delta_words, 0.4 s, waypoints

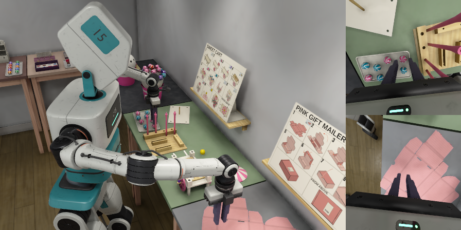R 185 946 811, 0 100 0, 93 0 36, 20. L -101 994 1579, 0 100 0, 29 0 -96, 38. Base. Camera 1054, 0 52 85, 100 -1 0

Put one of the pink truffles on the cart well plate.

R right 0 L right 2 down 32 away 2 B500500500
